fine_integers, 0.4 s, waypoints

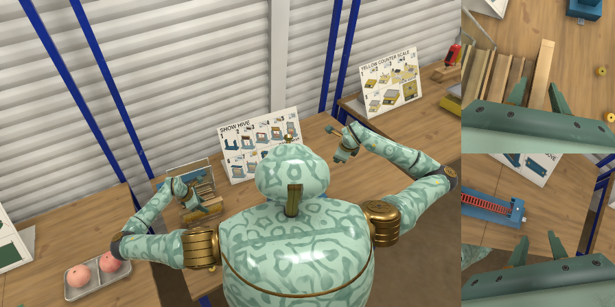R 468 -305 285, 43 -5 -90, 71 -61 37, 40. L 457 272 87, 10 -46 -88, -97 -24 2, 45. Base. Camera -314 132 1139, 72 -1 -70, -10 -99 -9
46787,-30541,28522,25617,12499,5369,3973,45659,27248,8699,21930,-17085,5319,4476,0,0,0

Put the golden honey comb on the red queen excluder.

46807,-30515,28528,25618,12500,5367,3973,45663,27282,8862,21934,-17093,5325,12,5,22,-2
